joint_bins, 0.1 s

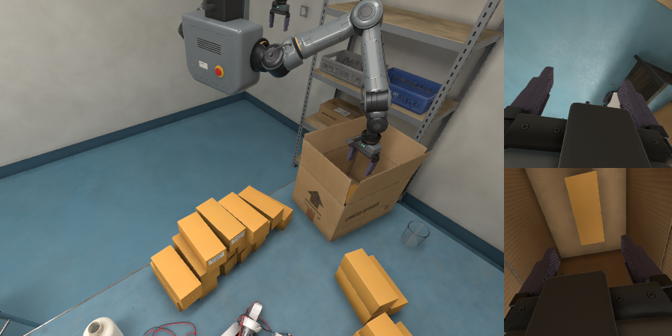R joints 142 43 98 111 34 19 132, 78 -675 263, 0 0 -100, -38 -93 0, 90. L joints 126 -4 -144 44 -84 63 123, 624 148 528, 0 0 -100, 0 -100 0, 94. Torso joints 497. Base. Camera -874 -838 969, 60 45 -66, 63 -77 5

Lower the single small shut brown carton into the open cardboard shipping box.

132 118 118 130 134 137 129 245 128 128 128 128 128 128 128 255 128 128 128 128
